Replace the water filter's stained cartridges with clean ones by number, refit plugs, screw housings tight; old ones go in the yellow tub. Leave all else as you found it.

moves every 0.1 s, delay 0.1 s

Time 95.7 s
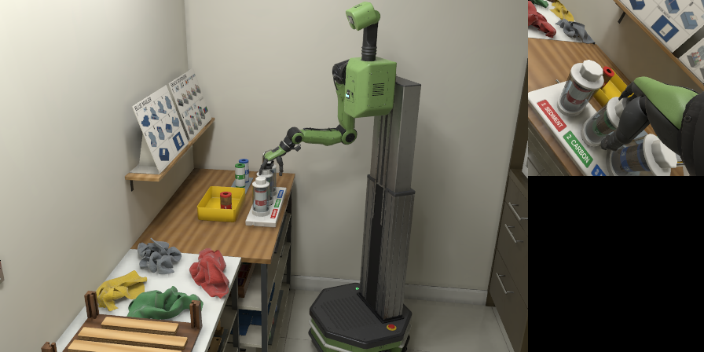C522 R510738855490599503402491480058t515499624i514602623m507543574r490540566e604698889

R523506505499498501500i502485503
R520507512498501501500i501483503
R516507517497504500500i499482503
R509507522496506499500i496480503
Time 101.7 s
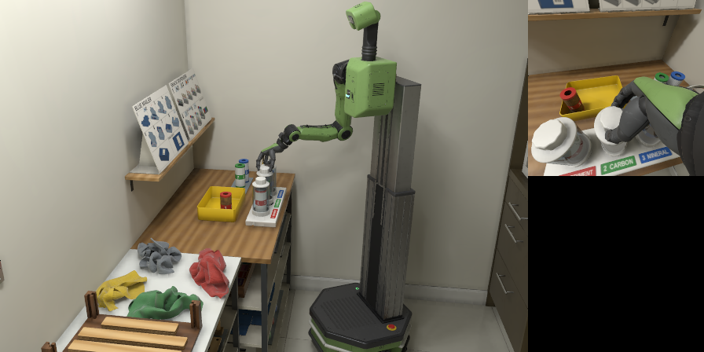C522 R501733860476585453421511561050t513514625i524572626m507586626r490540566e600696898

R500502499504496499500t505536490i498487496m499480496r500500497
R499501498511487500500t507549481i498479493m499473492
R498500496520478498500i498480494r500500497
R496499494527471495500t504549480i498477493m499471491r500500497
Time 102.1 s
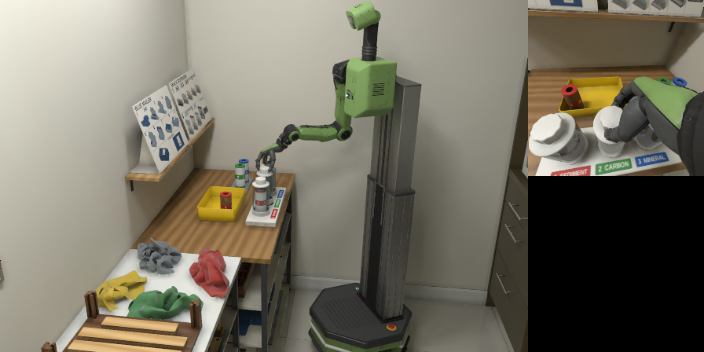C522 R501733860481589459415506553047t516516624i523572625m506585625r490540563e600696898

R494499493530467494500t503547481i497474492m499485496
R494500493530463495500t502545481i497472491r500500497
R496501494529461498500
R497502494528460501500r500501497
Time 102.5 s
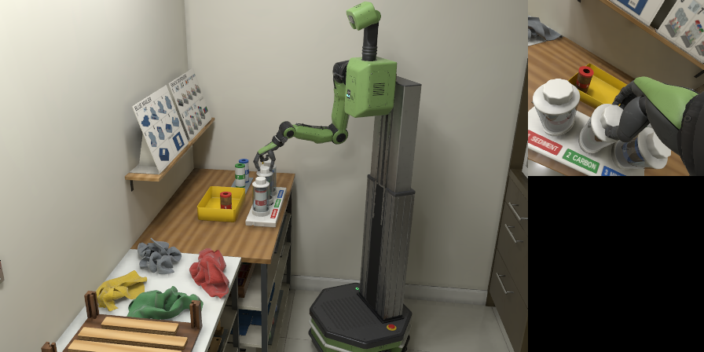C522 R502733859499600494400500510040t515519624i523574625m505574624r490540560e593698890

R499502495526461504500
R501503497524464506500t503544482m500483493r500501498
R502504500520468507500
R503504501518473508500
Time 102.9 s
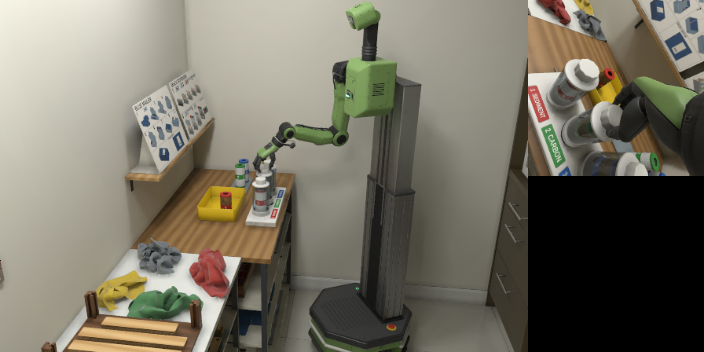C522 R501733857488596524409499459040t514520624i523575625m505575625r490541557e593699886

R502504501513480507500r500501499
hold
hold
R498502503502499500500
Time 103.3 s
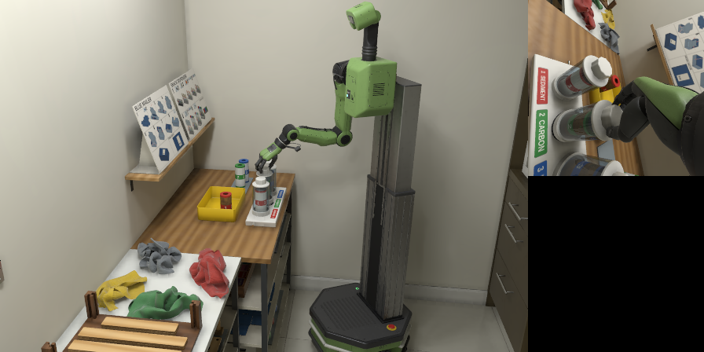C522 R502733857475591533420499440040t514520624i523575625m505575625r490542556e598699885

hold
Rt501524494i499485497m501491497
Rt499500500i500499500m500499500
R498502504498505498500t500499500i500501500m500501500
R497504505491515494500t500498500i500503500m500503500
R495504505485525491500t501498500i500504500m500504500
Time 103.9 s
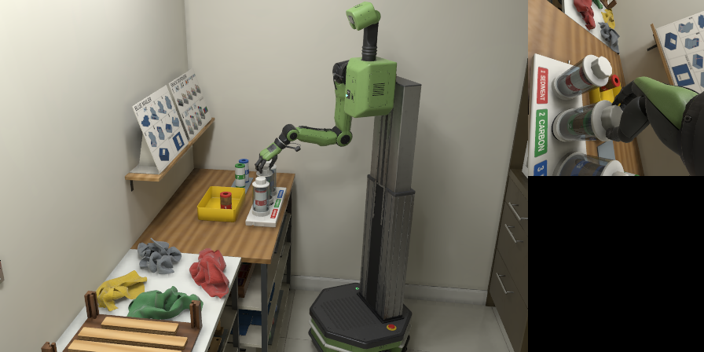C522 R502733857476592532419499442044t513517624i523575625m505575625r490542556e598699885

R495502504480533491500t502492500i500508500m500508500r500499502
R496501505479534493500t502491500i500512500m501508500r500499505
R498500505481531495500t501495500i500512500m501507500r500498507
R499499504486523498500i500504500m501501500
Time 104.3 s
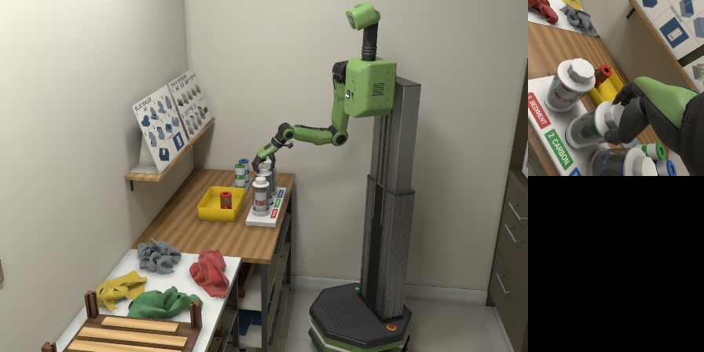C522 R501735858497599512402499480058t514510624i523584625m505583625r490541558e593699887

Rt500502500i501496500r500499505
R500500500498503500500r500500503
Rm500499500
R499500500
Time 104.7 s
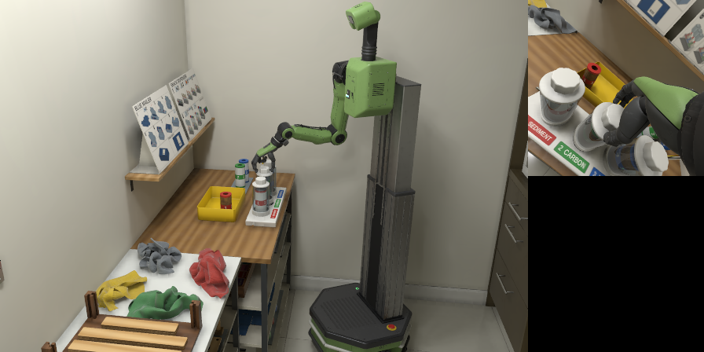C522 R501734858500600500400500501060t514510624i524585625m506584625r490540565e592698888

Rr500500501
hold
R500499500t501509500i500491500m500492500
Rt501513500i500487500m500488500
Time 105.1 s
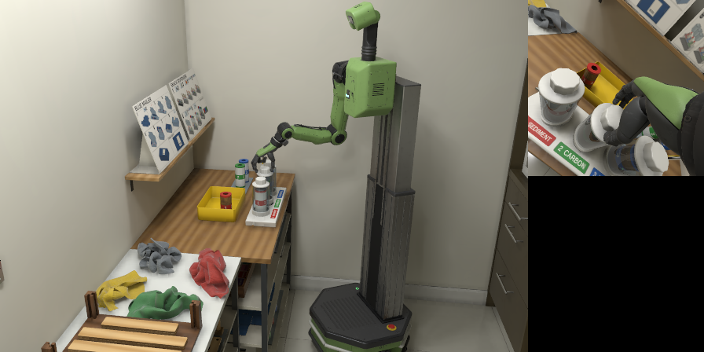C522 R501734859500600500400500501059t514510624i524584625m506584625r490540566e592698888

Ri500488500m500488500
Rt500496500i500496500m500488500
Rt501512498i499496499m500496498r500500499
Rt502528494i498491498m500492496r500500497
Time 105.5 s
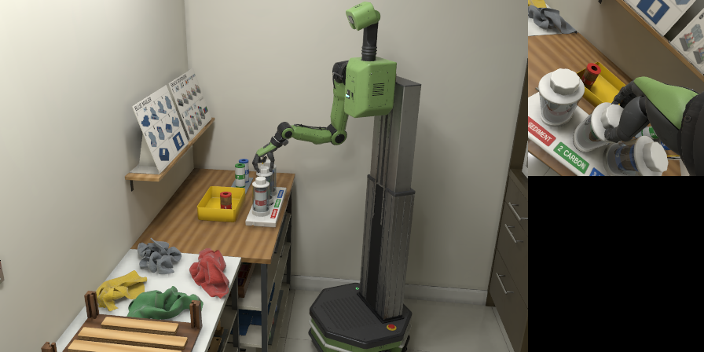C522 R501734859500600500400500501044t515515624i524574625m506574626r490540566e592698889

R501498500t503540489i498486497m500490495
R501495500t503536489i498484496m500486495r500500497
R500494499500501500500t503535489i498480495m500482494r500500497
Ri498479495r500500497
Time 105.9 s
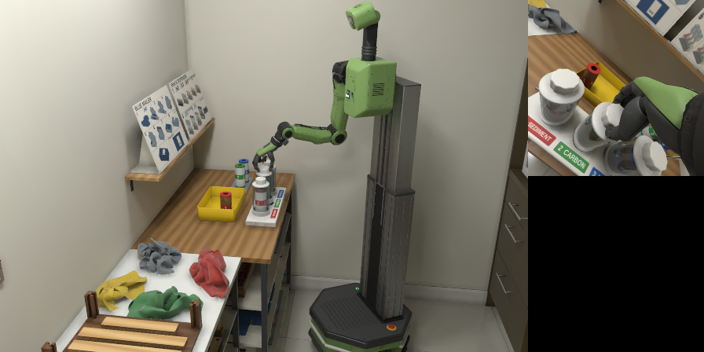C522 R501733859500600500400500501041t515519624i524575625m506575625r490540563e592698889

Rr500500497
R500498500
Rm499483495r500501497
hold
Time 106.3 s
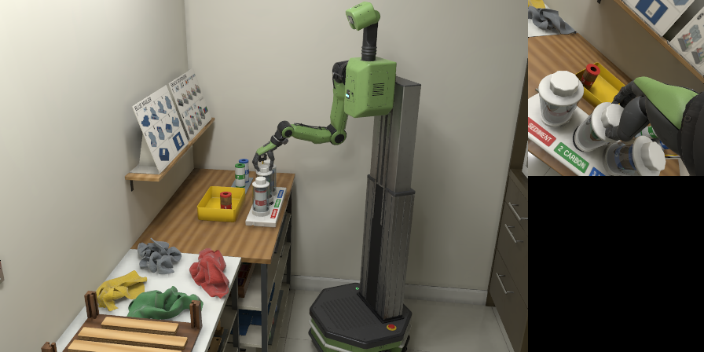C522 R501733858500600500400500502041t515518624i525574625m507574625r490540560e591698889

hold
R500487500500501500500t504535488i497481495r500501498
R500472500500502500500
R500454499500504500500
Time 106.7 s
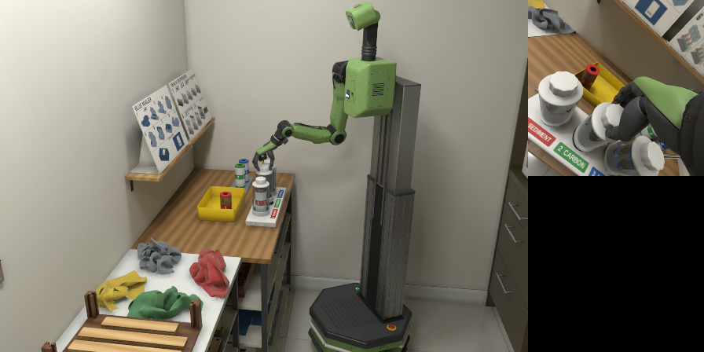C522 R501731859500600500400500502041t515518624i524574625m506574625r490541557e591698889

R500444500500506500500t504535489r500502499
R500437500500507500500
R497438499500507500500
R479451496
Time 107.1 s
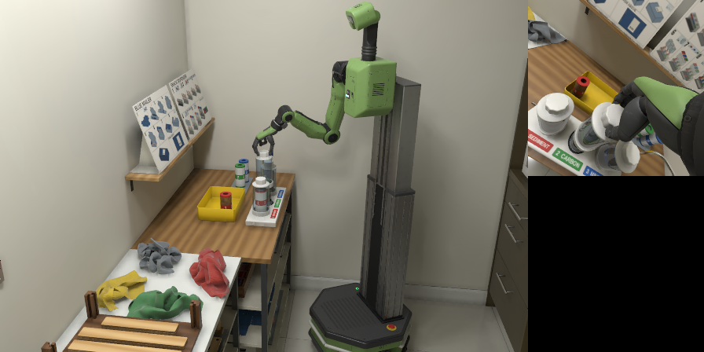C522 R501710859500600500400500510041t515518624i524574625m506574625r490543555e582697889

R460468492
R446482484500497499500
R444490475500492499500
R450492463500486500500
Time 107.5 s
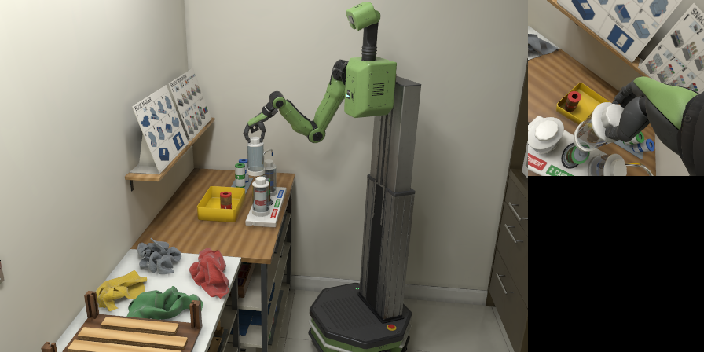C522 R487695855500600500401500512041t515518624i524574625m506574625r490544555e562692880

R459493452500482501500
R468495444500479501500
R474501441500479501500
R479513441500480501500
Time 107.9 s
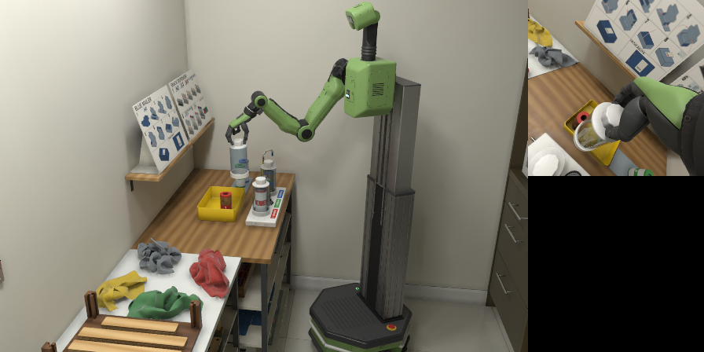C522 R469692838501600500401501489041t515518624i524574625m506574625r490544555e548686863

R483525443499482501500
R488537448499485501500
R492545454499487501500
R496552459500489501500
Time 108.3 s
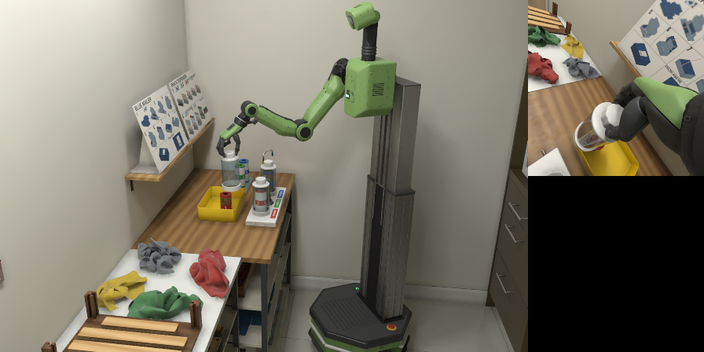C522 R461701815501600500407501464041t515518624i524574625m506574625r490544555e546681848

R497555463500491501500
R498558468499494500500
R499558474499496500500
R500552483
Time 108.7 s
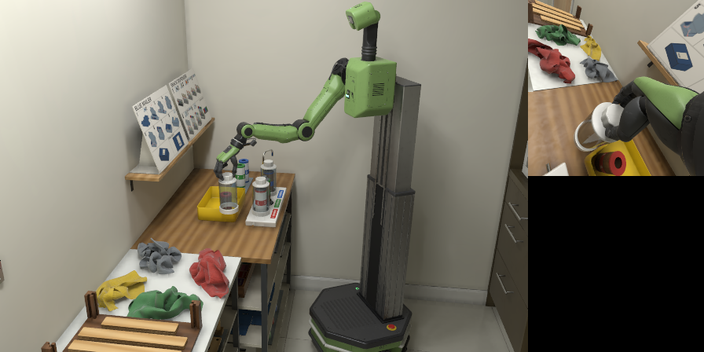C522 R459723800501600500412501452041t515518624i524574625m506574625r490544555e546679841

R501543491500499501500
R501531496
R501522499
R500511500
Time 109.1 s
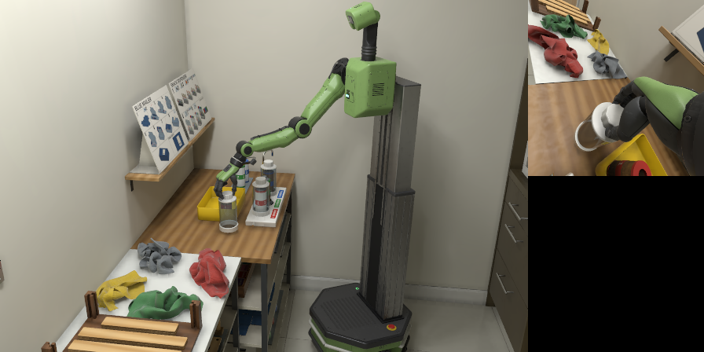C522 R459741795501600500413501450041t515518624i524574625m506574625r490544555e542675839

hold
hold
hold
R500502500t502527493i498485497m500487496
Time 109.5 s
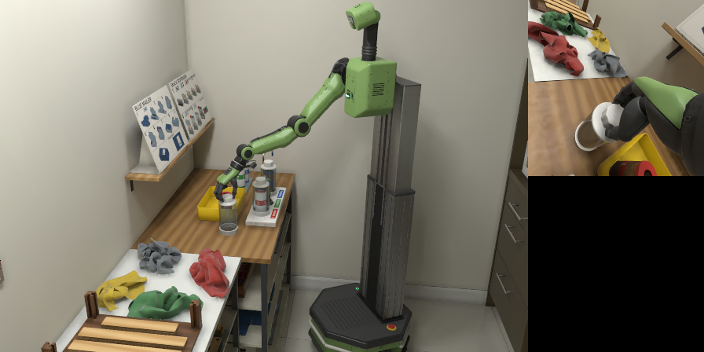C522 R459744795500600500413500451041t515518624i524574625m506574625r490544555e541673839

Rt501510499i499495499m500496499
Rt500499500i500501500m500501500
R500499500t500498500i500502500m500502500
R500485500t500498499i500504500m500504500
R502471502t500497500i500504500m500504500
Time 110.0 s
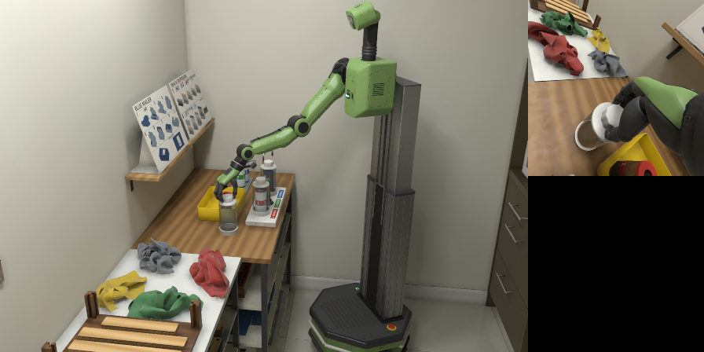C522 R459744795500600500413500451045t515515624i524575625m506575625r490544555e541673839

R510465512500501500500t500489500i500512500m500511500r500498504
R518469524500502500500t500484500i500516500m500516500r500499505
R525474535500505500500t500488500i500512500m500513500r500499505
R530478543500507500500r500499506
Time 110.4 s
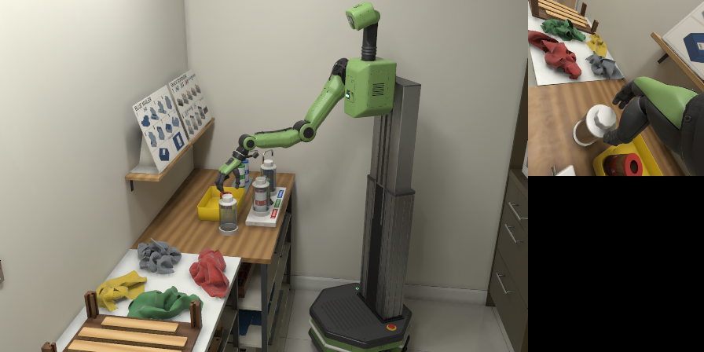C522 R462732800500600500413500452066t515506624i524587625m506586625r490542558e549682842

R534484549500509500500t500499500
R535488550500511499500r500499504
R535494552500513499500r500499503
R533498553500514499500
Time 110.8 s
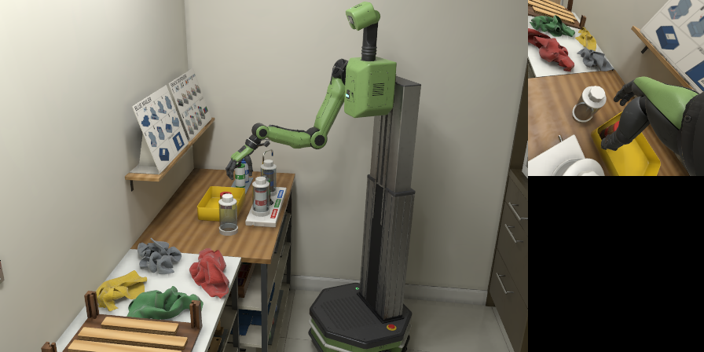C522 R475724818499600500407499463078t514500624i524593625m506593625r490541564e564693853

R533506554501514499500
R531513553501515500500
R530522550500514500500
R528528547500513500500
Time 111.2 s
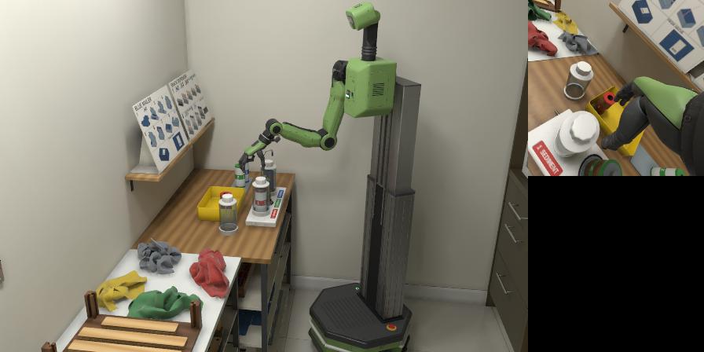C522 R489726839500600500402500482078t514500624i524593625m506593625r490540566e578699870

R524529540500510499500
R518525532500508499500
R511516520500505500500
R505508510
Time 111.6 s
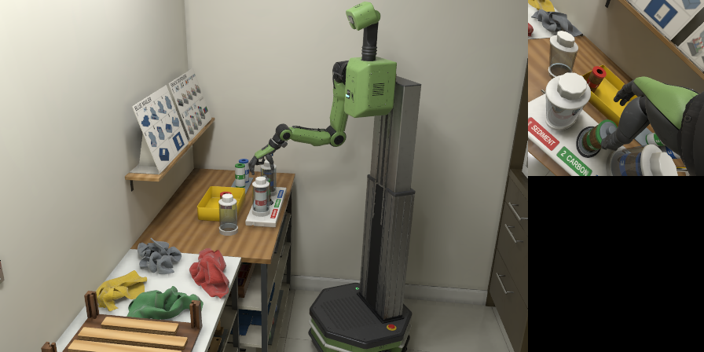C522 R499737856500600500400500498078t514500624i524593625m506593625r490540566e591699886

hold
hold
R500501500t501501500i500499500m500499500
R502507502t501505500i500495500m500495500
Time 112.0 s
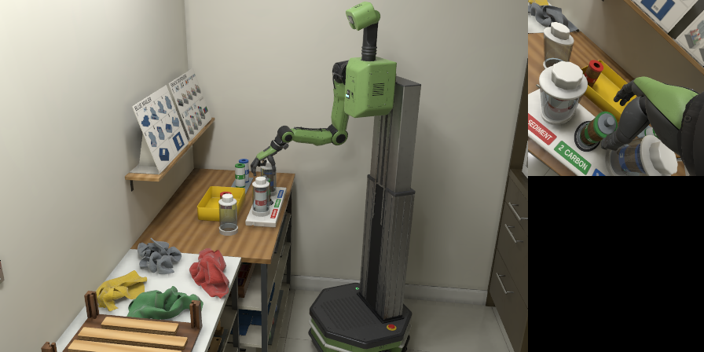C522 R501739858500600500400500499078t514500624i524593625m506593625r490540566e593699888

R503515504
R503522504500499500500t500505500i500495500m500495500
R502523502500498500500t500505500i500495500m500495500
R501520500t500505500i500495500m500495500
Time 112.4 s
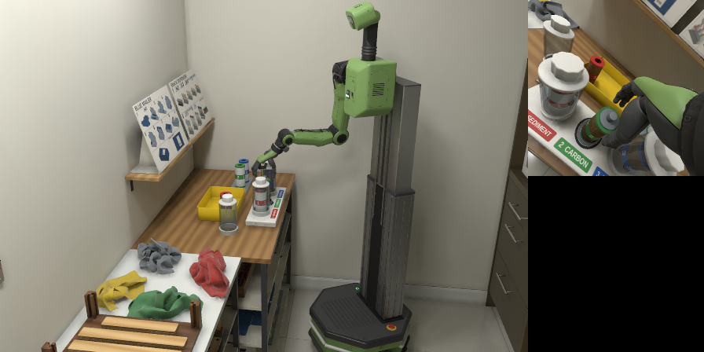C522 R502744860500600500400500499068t515505624i524588625m506588625r490540566e594699889

R500514500500499500500t500505500i500495500m500495500
R500508500t500505500i500495500m500495500
Rt500505500i500495500m501495500
Rt500504500i500495500m501495500
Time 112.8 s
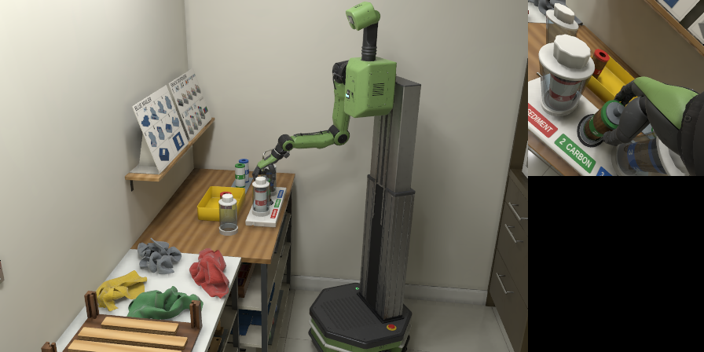C522 R502750860500600500400500497057t515510624i524582625m506582625r490540566e595699888

Rt500504500i500501500m500495500
Rt500499500m500495500
Rt500499500m500495500
Rt500507500i499495500m500497499r500500499
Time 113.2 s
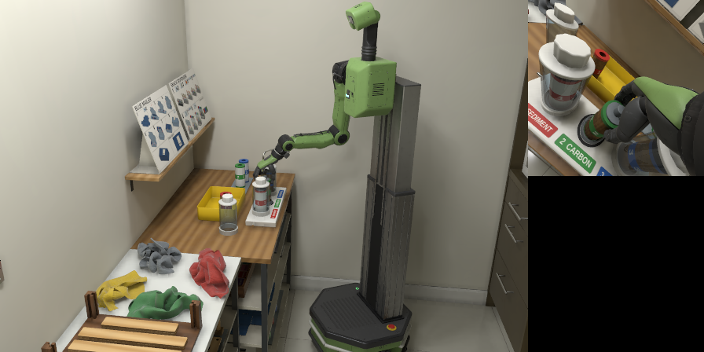C522 R502751860500600500400500497051t515513624i524581625m506577626r490540566e595699888

Rt501516498i499491499m500493498r500500497
Rt501523496i499488499m499490497
Rr500500497
R500497500t501522496i499488498m500488497r500500497
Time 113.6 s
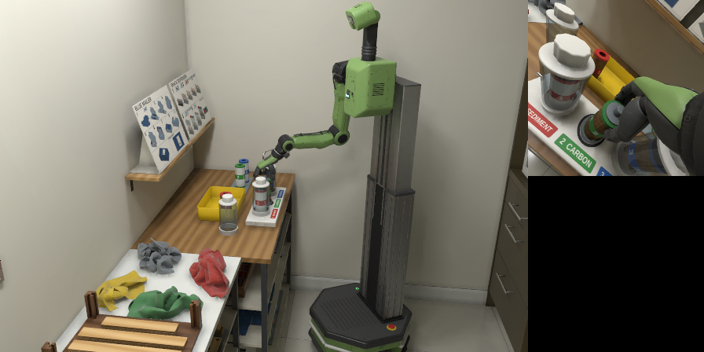C522 R502751860500600500400500497047t515515624i524579625m506576625r490540564e595699888

R499485500500501500500i499487498r500500497
R495472499500503500500r500500497
R479467498500504500500r500500497
R461469496500505500500
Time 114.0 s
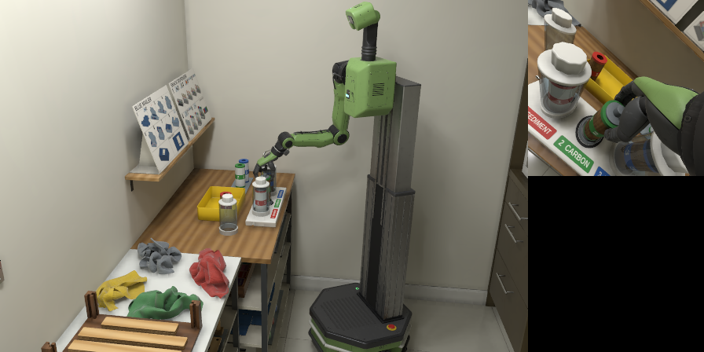C522 R501745860500600500400500499047t515515624i524578625m507576625r490540560e594699889

R447476495500505500500r500501497
R441482494500504500500
R440488492
R442491490r500501499
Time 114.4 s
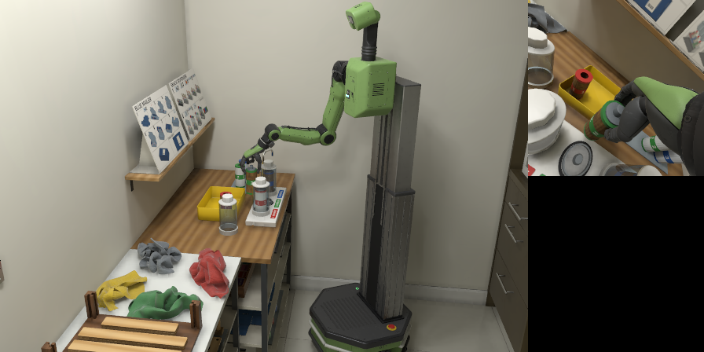C522 R482735858500600500400500506047t515515624i524578625m507576625r490541557e575697883

R449502488500498500500
R458511488500497500500
R476512492500497501500t502522496r499501500
hold
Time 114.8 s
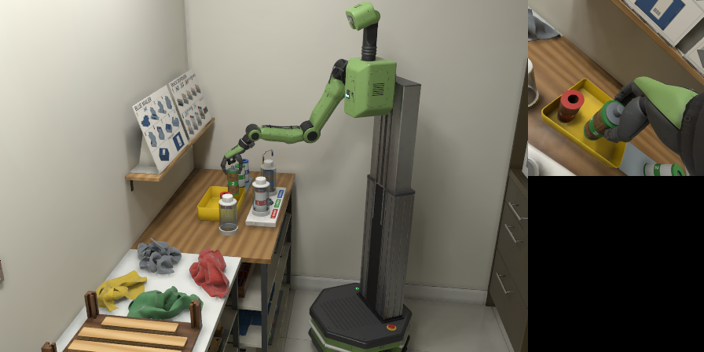C522 R460736853501600500400501504047t515515624i524578625m507576625r490542556e555690873

hold
hold
R501499500500500500500
hold
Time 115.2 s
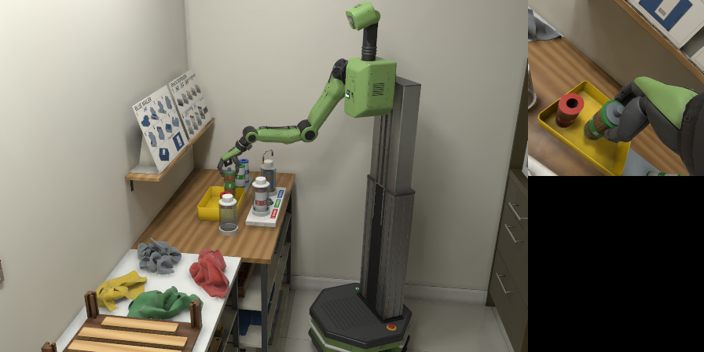C522 R458737853500600500400500503047t515515624i524578625m507575625r489543556e554689872

R499510499
R500527500500499500500
R501538500500498500500
R501538500500498500500
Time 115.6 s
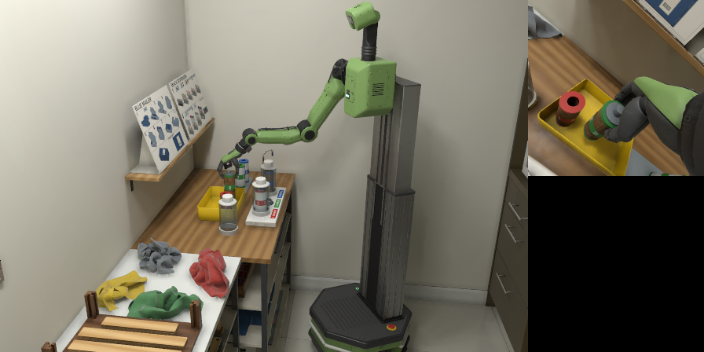C522 R458742853500600500400500502047t515515624i524578625m507575625r489543556e554689872

R500532499500498500500
R500524499
R500514500500499501500
hold
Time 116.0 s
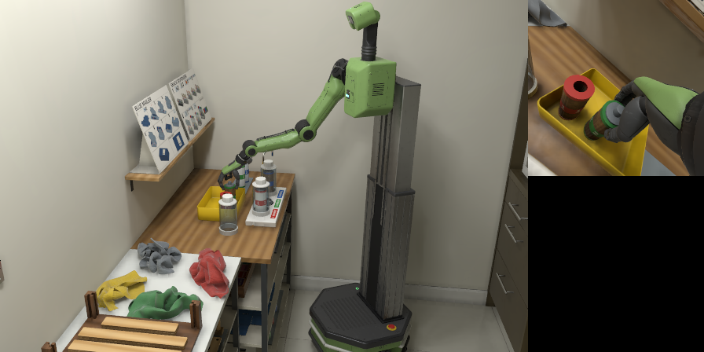C522 R458756853501600500400501499047t515515624i524578625m507575625r489543556e551688869

hold
R501500500
hold
R500501500t501511499i499494500m500494499
Rt501500500i500499500m500499500
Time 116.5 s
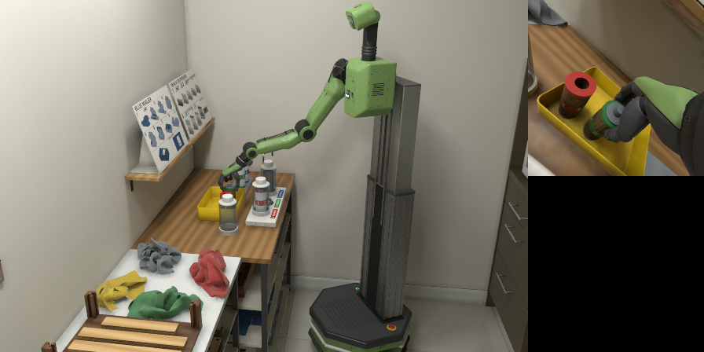C522 R458757853500600500400500499047t515515624i524578625m507575625r489543556e551688869

Rt500498500i500501500m500501500
Rt500498500i500503500m500503500
R500491500t500497500i500504500m500504500
R500473501500502500500t500493500i500508500m500510500r500499502
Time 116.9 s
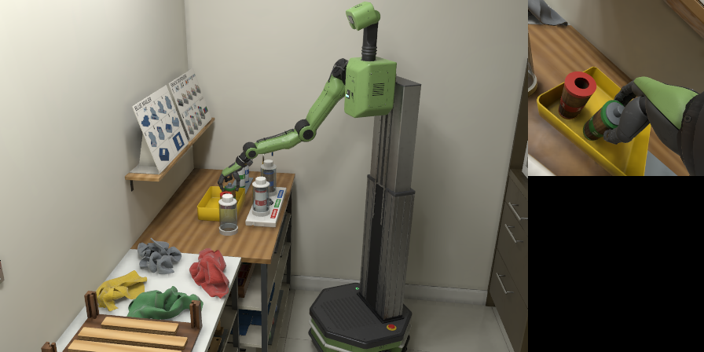C522 R458757853500600500400500499052t515512624i524581626m507578626r489543556e551688869

R501464515500506500500t500488500i500513500m500515500r500499505
R504468536500513500500i500509500
R505480555500518500500r501499506
R505490564500520500500t500498500r501499505
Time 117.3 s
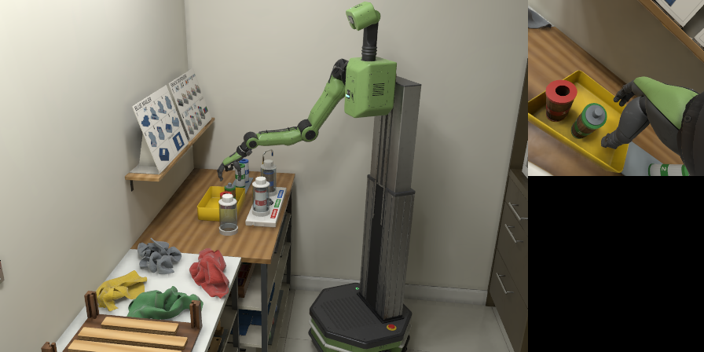C522 R459744862500600500401500511076t515501625i524592626m507592626r489542561e555690875

R506497566500521499500
R507498567500523499500r500499502
R507498567500524500500
R509499567500524500500
